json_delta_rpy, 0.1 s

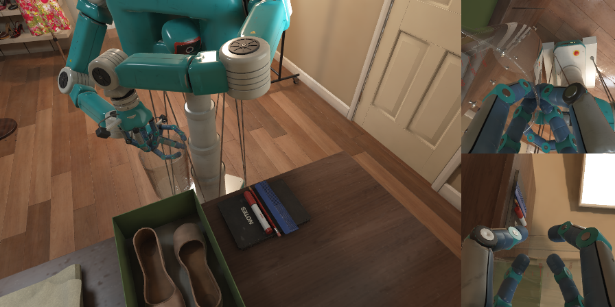R 327 106 103, 0 99 -11, 68 8 73, 32, tips 0 -23 123, 22 0 123, 0 22 123, -22 0 123. L 410 66 164, 2 16 -99, 58 -81 -12, 1, tips 0 7 122, 7 0 122, 0 -7 123, -7 0 123. Camera 824 478 663, -65 -28 -71, -36 93 -3

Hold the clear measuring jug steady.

{"right": {"position": {"x": -0.3, "y": 2.9, "z": -0.4}, "grip": 0.26}, "left": {"grip": 0.00}}
